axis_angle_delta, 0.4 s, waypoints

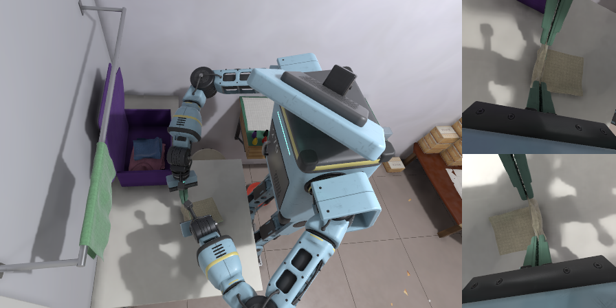R 413 28 93, -7 45 -89, 97 23 4, 2. L 385 126 94, 14 -43 -89, -97 -24 -4, 2. Base. Camera 419 498 1139, -18 -54 -82, -98 12 13

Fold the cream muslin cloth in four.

right position: -1.8 -0.6 0.0; rotation: 0.24 -0.97 -0.03 1.9; gripper: 0.0
left position: -2.0 -0.8 0.0; rotation: 0.13 -0.99 0.01 2.2; gripper: 0.0
base: 0.0 0.0 0.0
